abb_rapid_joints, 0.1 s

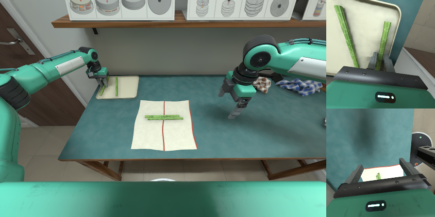R joints 111 60 -99 127 103 -91 -25, 446 -258 945, 0 0 -100, -100 -1 0, 110. L joints 88 40 -96 59 93 -82 21, 748 395 798, 1 -1 -100, -4 100 -1, 22. Torso joints 510. Base. Head 0 50. Camera 132 0 1296, 64 0 -77, 0 -100 0
T_ROB_R: MoveAbsJ [110.7,60.3,-99.0,127.1,103.1,-90.9,-24.7], vmax, fine, tool0;
T_ROB_R: g_MoveTo 110.0;
T_ROB_L: MoveAbsJ [88.0,40.4,-96.4,59.0,92.8,-81.6,20.8], vmax, fine, tool0;
T_ROB_L: g_MoveTo 22.0;
Set_torso [509.6];
Set_base [0.0,0.0,0.0];
Set_head [-0.1,50.1];

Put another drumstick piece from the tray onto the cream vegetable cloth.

T_ROB_L: MoveAbsJ [88.0,40.4,-96.4,58.9,92.9,-81.6,20.7], vmax, fine, tool0;
T_ROB_L: g_MoveTo 18.0;
Set_base [0.1,0.1,0.0];
Set_head [-0.1,49.9];
